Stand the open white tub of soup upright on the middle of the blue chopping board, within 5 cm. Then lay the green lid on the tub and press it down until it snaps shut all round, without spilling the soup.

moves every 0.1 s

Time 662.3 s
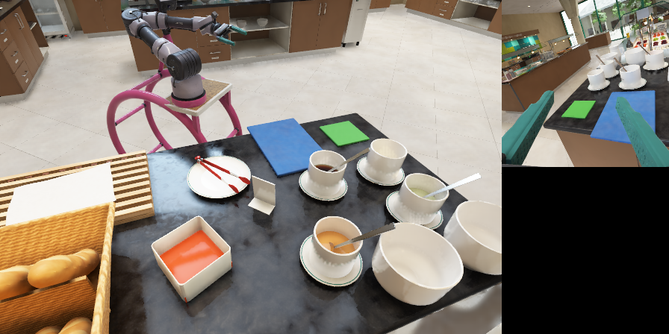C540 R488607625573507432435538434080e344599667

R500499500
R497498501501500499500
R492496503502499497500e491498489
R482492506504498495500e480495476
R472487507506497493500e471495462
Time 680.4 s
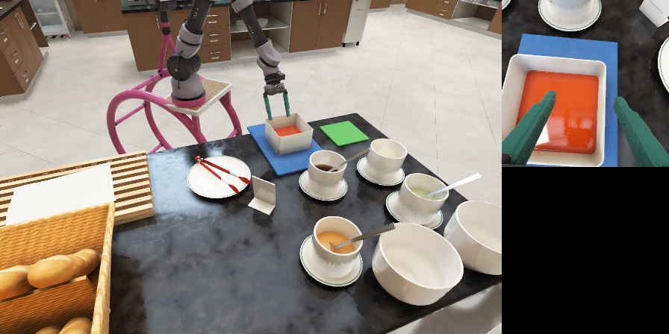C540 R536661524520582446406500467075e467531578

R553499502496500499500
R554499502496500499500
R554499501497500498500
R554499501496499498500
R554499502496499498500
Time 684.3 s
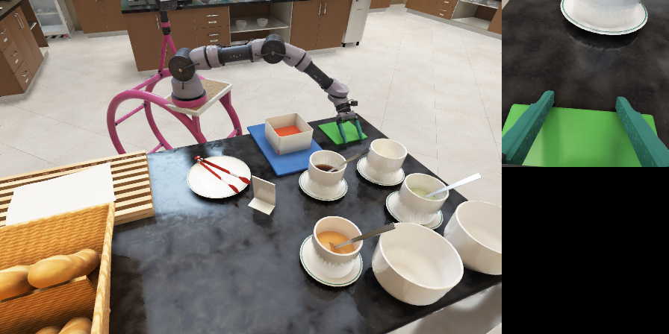C540 R626698534526564427406500466080e527606588

R489499530
R488499532
R488499532
R488499529
R489499526
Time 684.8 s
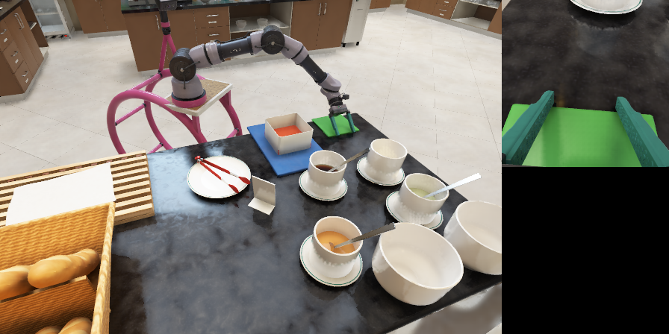C540 R620698550526563427406500466080e525599598

R492499520e498494507
R495499512
R497499505
hold
hold
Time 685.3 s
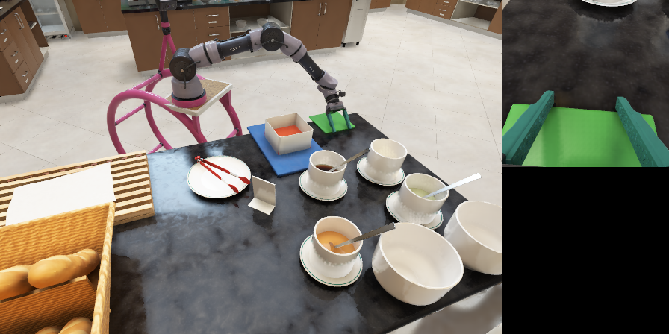C540 R618698556526564427406500466080e525597600

hold
R499493500
R499486501500500499465
R498475504500501496500
R497471509500503493500
R495476517500504488500
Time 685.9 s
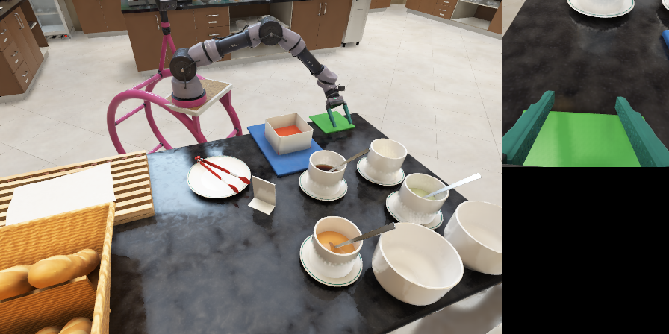C540 R617689558528562427405505468065e522590602

R492487522500506484500
R491493526500506482500
R491495526499506481500
R491496527499506481500
R491496527500507482500
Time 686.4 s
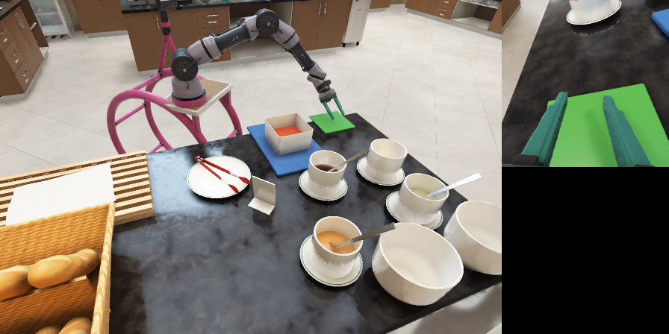C540 R613685571539551423410536478045e518586617

R491496526500507482500
R490497526500507481500
R490497526499506481500
R490496526499506482500
R490496526500507482500
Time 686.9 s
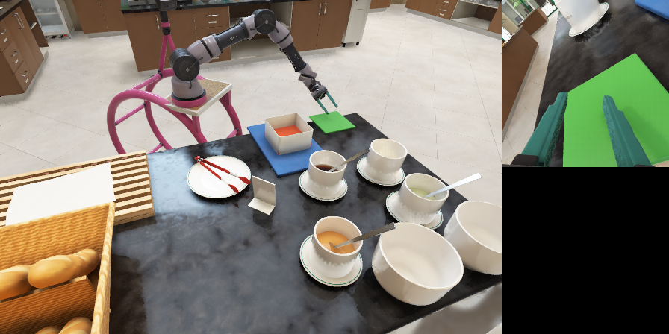C540 R609684585545536418425566488045e515589632

R490496526500507482500e495512523
R490496525499506482500e495514523
R490496525499506481500
R490497525500506481500
R490498524500507482500
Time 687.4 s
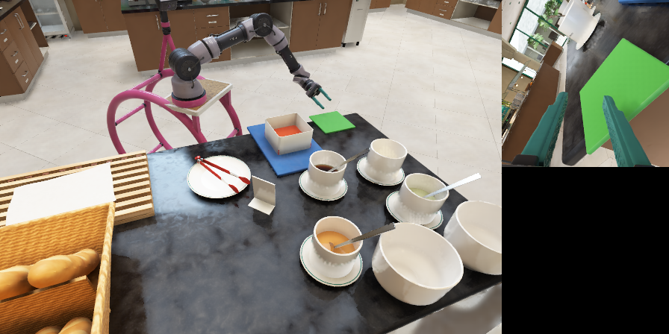C540 R604683600545521413452587496045e512597645

R490502521499507482500
R491507518499506481500
R493513513500506481500
R495519508500506482500
R497524502500506484500
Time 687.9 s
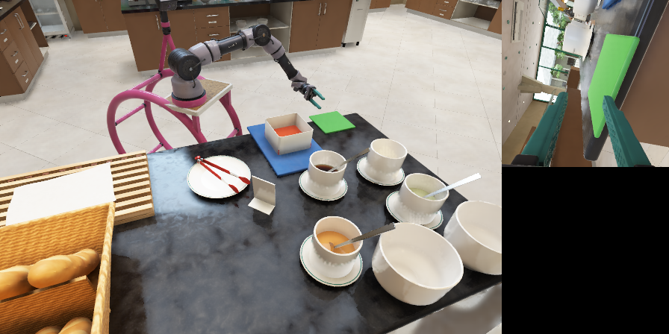C540 R600689608538506408484599500045e510614654

R499526497500505486500
R500520495500503490500
R499513497499501494500
R499505498
R499500499500500500500
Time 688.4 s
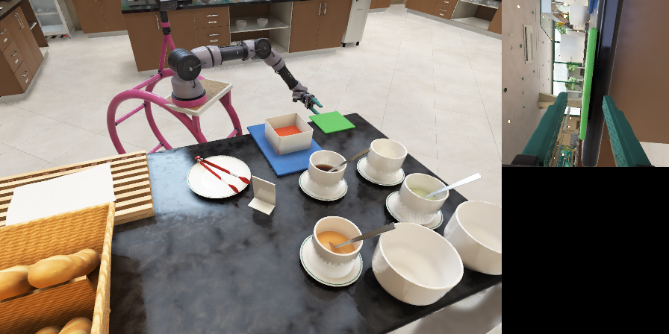C540 R600699607534499406500600499045e512629654

hold
hold
R501499495
R503499490
R505499484
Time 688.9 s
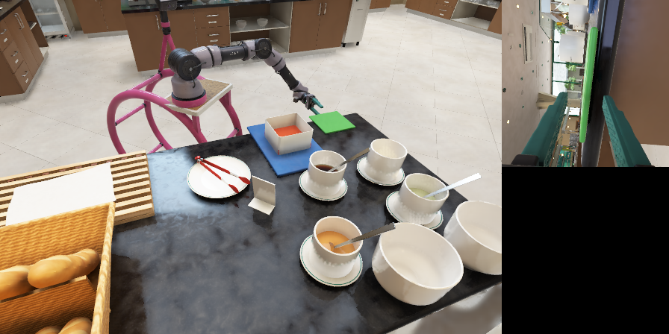C540 R601699605534500406500600500045e512629653

R506499482
R505499483
R503499488
R501499494
hold
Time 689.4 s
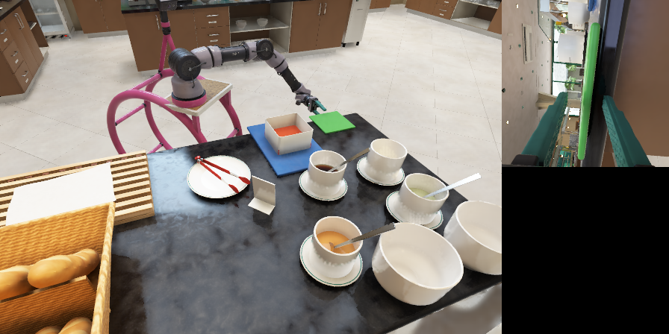C540 R603699598534500406500600500045e515629649

hold
R499498500500500500460
R499498500500501500460
R499499500500501500460
hold
hold
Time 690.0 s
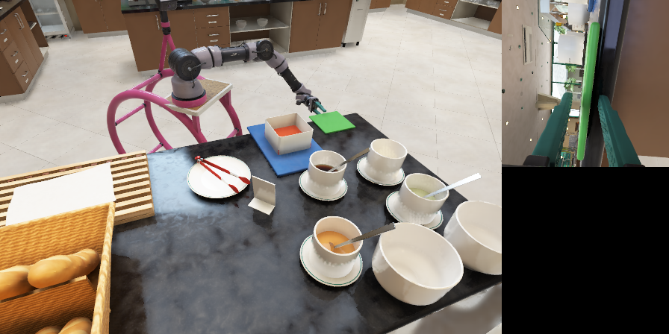C540 R604699598533500406500600500018e515630649

R499498499500499499482
hold
R499498500500500500500
hold
hold
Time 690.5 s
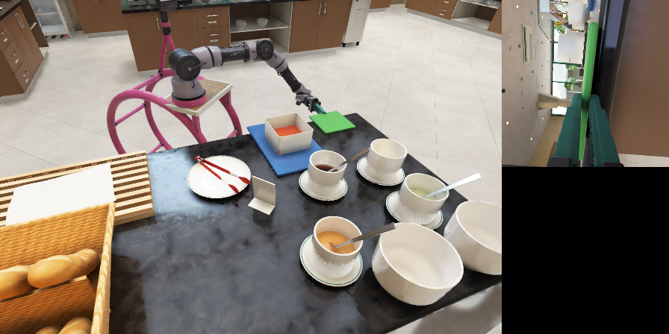C540 R604699597533500406500600500009e515629649

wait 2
R499493500
R499486500e501487499
R499475500
R498464499
R498454499
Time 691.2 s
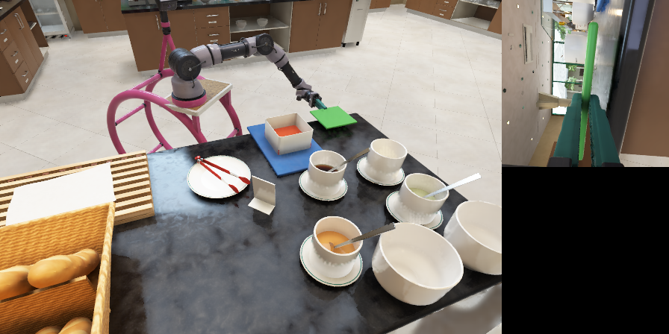C540 R604689597534500406500600500009e514620650

R496448498
R490447494
R483450489
R473459482e486450495
R465469477
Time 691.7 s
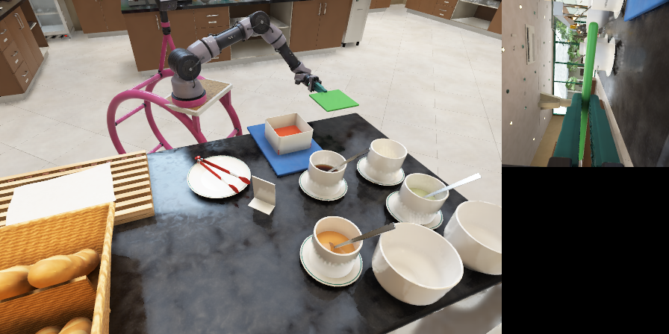C540 R597664593534500406500600500009e508593649

R459481471
R456491470
R455496469
R455499469
R455500469
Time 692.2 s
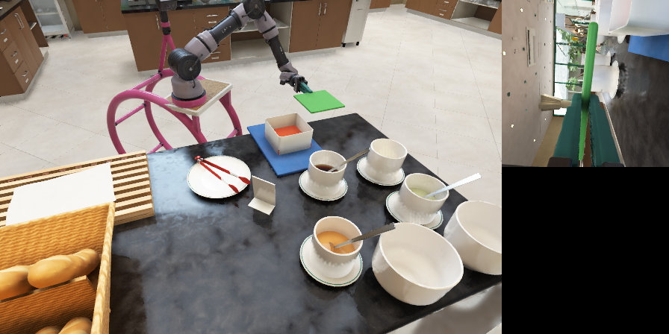C540 R574659576534500406500600500009e501577646

R455501469
R455501469
R455500469
R455500470e500490488
R457502471
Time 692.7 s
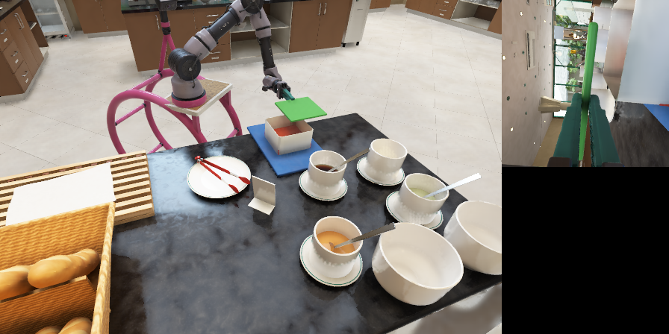C540 R550660559534500406500600500009e500570641

R463508474
R471512481
R483513489
R493511496
R498506499
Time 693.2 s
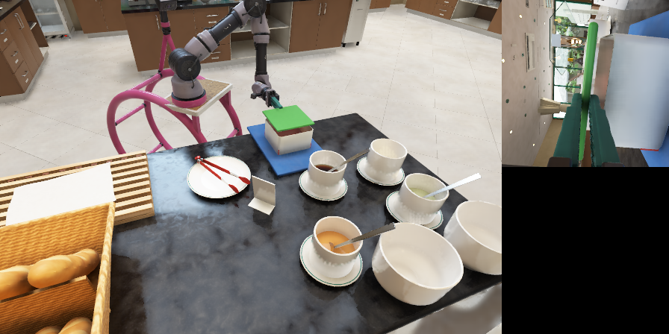C540 R537666550534500406500600500009e504574639

R499502500
hold
hold
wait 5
R500502501
R500506501
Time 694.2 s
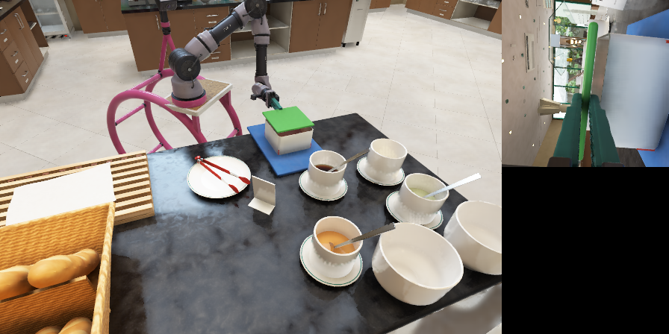C540 R537667551533500406500600500009e505575639

R499507501
R499506500
R499504500
hold
hold
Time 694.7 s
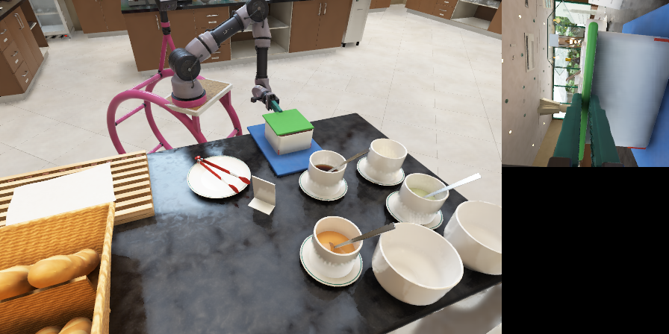C540 R537670551533500406500600500009e506578640

hold
hold
R499498500500500500513
hold
hold
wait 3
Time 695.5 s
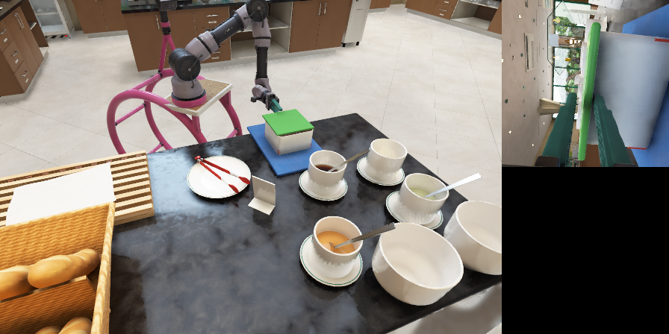C540 R537670551533500406500600500022e506578640

R498499504
R496499508
R495498513
R495496514
R496491509
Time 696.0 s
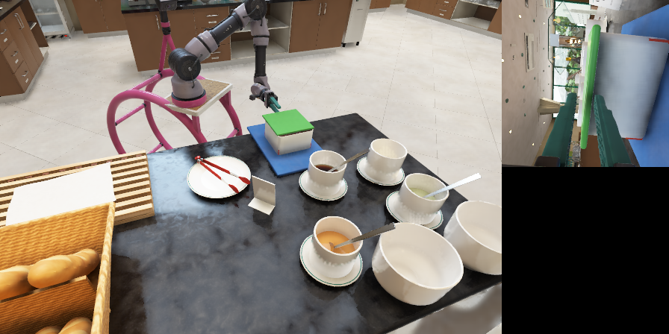C540 R536669556534500406500600500022e504577642

R498488501
R500491495
R502496493
R502498492
R502499492
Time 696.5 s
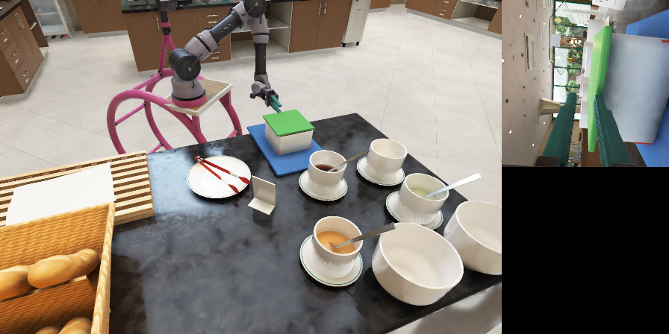C540 R537666553533500406500600500022e503574641

R501499492
R501499494
R501499497
R500499499
hold
hold
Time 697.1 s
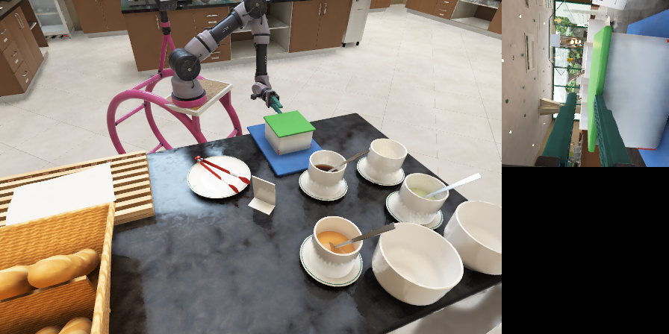C540 R537666551533500406500600500022e504574639

hold
R498494502501500500478
R498489503503500501500
R498483503506500502500
R499479499509500503500
R503484490513500504500
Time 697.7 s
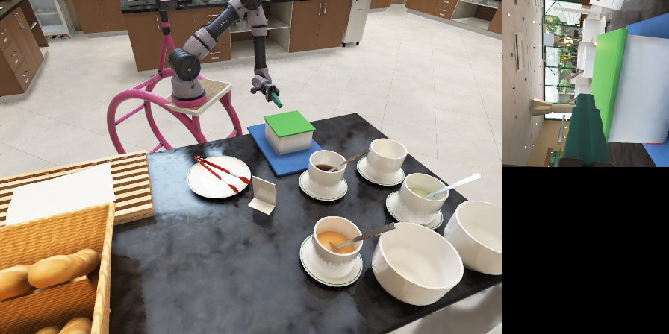C540 R537660551533509406497600509000e497562634

R506493480516500506500
R508497475518500506500
R508499474518500506500
R508499475517500506500
R508500475517500506500
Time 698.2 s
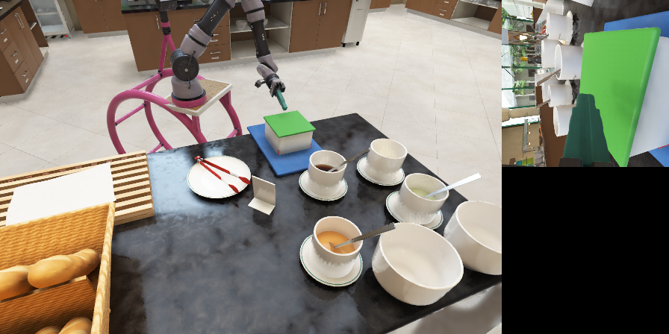C540 R542659539530541414486591539000e487544611

R508501476518500506500
R507504477517499505500
R506512484513499504500
R504519490508500503500
R501517496
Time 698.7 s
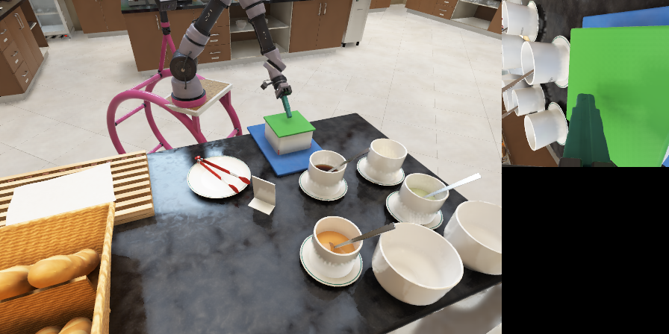C540 R546664528525564428478577561000e484540597

R499511499501500500500
R499508501
R499507501
R499507501
R499509501
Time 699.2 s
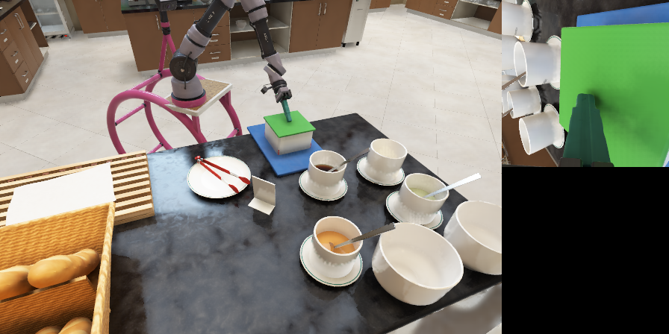C540 R545668528526564428479577561000e487542596

R499510501
hold
hold
R499506501
R499500501
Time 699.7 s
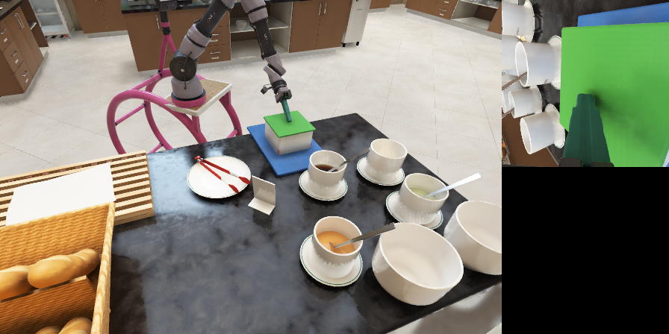C540 R546668528526564427479577560000e488542597

R499489501
R498476503501500500540
R496464508501500500540
R494459514501500500540
R492459521500500500540
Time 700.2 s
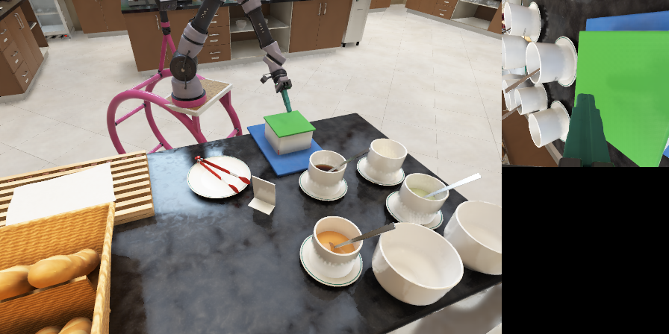C540 R544654531526565429478576561000e475534597

R491463524500500500540
R492468522500500500540
R493474518500500500540
R495482512
R496489508
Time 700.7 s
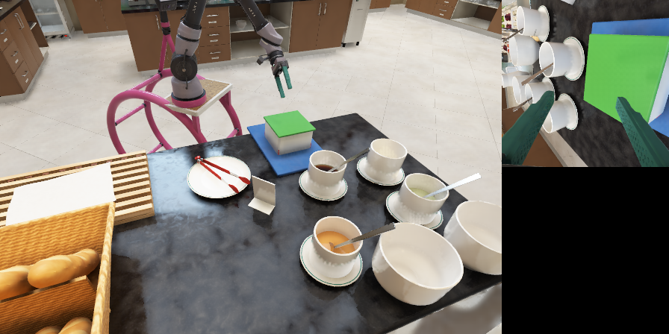C540 R541639541526565429478576562080e459526598

R498495504
R499498502
hold
hold
hold
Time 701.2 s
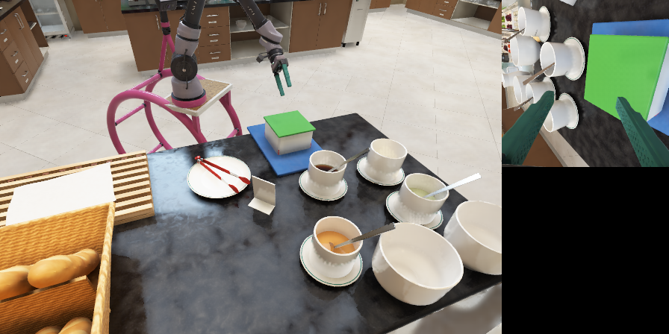C540 R540638542526565429478576561080e458526599

hold
hold
hold
hold
hold
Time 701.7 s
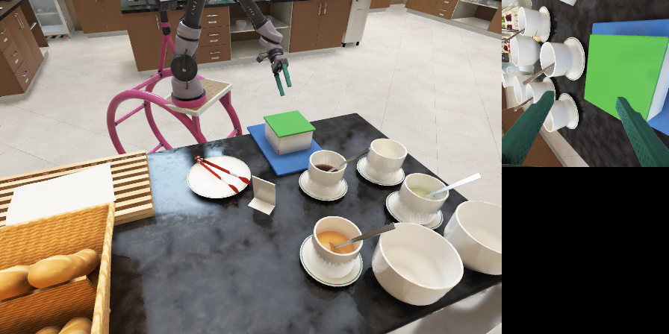C540 R540638542526565429478576561080e458526599

done
